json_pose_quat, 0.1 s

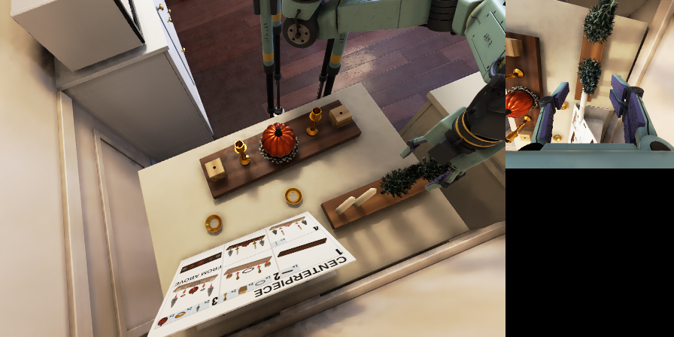R 676 280 251, 0 0 -100, 76 65 0, 70. Base. Camera 906 7 754, -34 -16 -93, -15 98 -12
{"arm": {"position": [0.676, 0.280, 0.251], "rotation": [0.001, 0.418, 0.909, 0.000], "gripper": 0.070}, "base": [0.000, 0.000, 0.000]}

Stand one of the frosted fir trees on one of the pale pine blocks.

{"arm": {"position": [0.676, 0.280, 0.216], "rotation": [0.000, 0.418, 0.908, 0.000]}}
